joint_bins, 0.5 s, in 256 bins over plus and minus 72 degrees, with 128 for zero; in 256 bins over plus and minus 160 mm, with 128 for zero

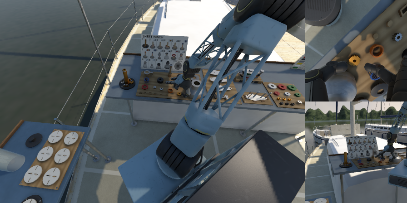R joints 78 29 33 128 -27 21 -31, 432 -390 34, 18 -4 -98, 98 10 17, 43, tips 0 -34 158, 30 125 157, 0 32 161, -30 125 157. Torso joints 485. Base. Camera 2 161 770, 50 -34 -79, -56 -83 0

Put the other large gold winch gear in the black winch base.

125 130 124 128 126 125 130 72 128 128 128 128 128 128 128 128 128 128 128 128 128 128 128 128
